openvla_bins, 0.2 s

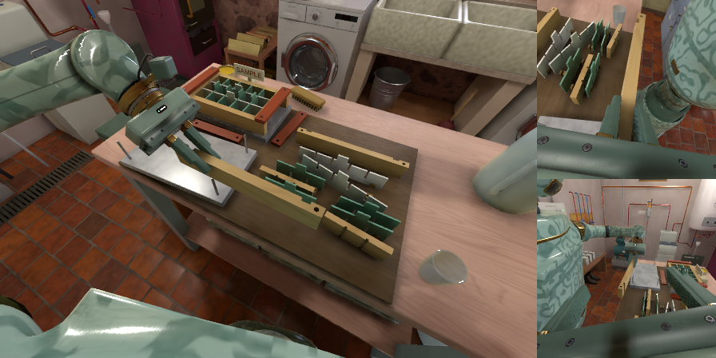R 274 -22 163, -95 -13 26, 23 -91 35, 110. L -107 -31 386, 67 68 30, -49 71 -51, 17. Base. Camera 460, 0 -59 -81

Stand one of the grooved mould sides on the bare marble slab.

128 128 128 128 128 128 255 95 110 133 129 127 126 0 128 128 128
